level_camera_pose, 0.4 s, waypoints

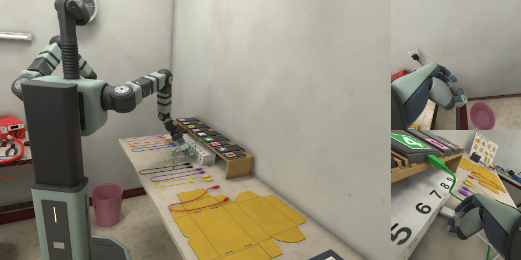R 15 625 1314, 39 91 16, 39 0 -92, 11, tips 14 23 90, 14 56 91, 6 37 62, -8 34 55. L -608 446 1642, 31 87 39, 78 0 -63, 11, tips 15 -23 90, 14 -56 91, 6 -36 62, -8 -34 55. Base. Camera 647, 3 33 94, 100 -8 0
R504656578539591516539500408011t500500500i500500500m500500500r500500500 L348611660531587539578500437011t500500500i500500500m500500500r500500500 B500500500

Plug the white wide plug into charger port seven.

R503656578546587520541499409012m500499500r500500499 Lt500501500i500501500
